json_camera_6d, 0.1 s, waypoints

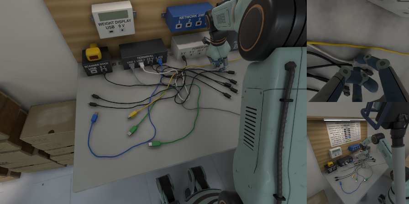R 319 -170 726, 35 53 77, 94 -18 -30, 22, tips 0 29 102, 12 -1 144, -15 6 146. Base. Head -15 56. Camera 1371, 0 -56 -83
{"arm": {"position": [0.319, -0.170, 0.726], "rotation": [0.022, -0.829, 0.559, 0.936, -0.179, -0.302], "gripper": 0.022, "thumb": [0.000, 0.029, 0.102], "index": [0.012, -0.001, 0.144], "middle": [-0.015, 0.006, 0.146]}, "base": [0.000, 0.000, 0.000], "head": [-0.259, 0.976]}

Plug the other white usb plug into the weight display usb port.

{"arm": {"position": [0.319, -0.175, 0.719], "rotation": [0.022, -0.829, 0.559, 0.937, -0.178, -0.301], "gripper": 0.008, "thumb": [0.000, 0.028, 0.102], "index": [-0.005, 0.002, 0.136], "middle": [0.005, -0.003, 0.134]}, "base": [-0.001, 0.000, 0.000], "head": [-0.256, 0.974]}
